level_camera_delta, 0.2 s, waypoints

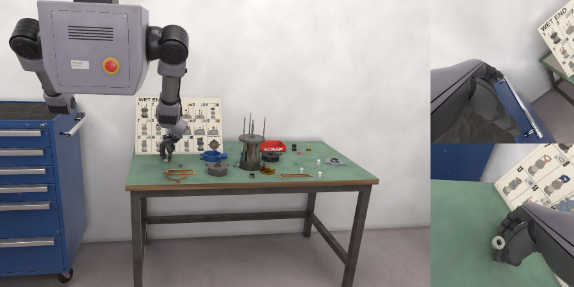R -236 633 1710, 1 100 -1, -63 2 78, 38, tips 15 20 124, 23 73 125, 5 73 125, -11 40 66, -27 38 60. L -677 240 1660, 0 100 0, 6 0 -100, 96, tips 15 12 123, 26 -105 124, 5 -106 125, -16 -106 122, -40 -102 103. Base. Camera 653, 1 30 95, 100 -4 0

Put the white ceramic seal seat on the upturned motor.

R500506500500500500501t500500500i500500500m500500500r500500499l500500499 L500500500500500500500t500500500i500500500
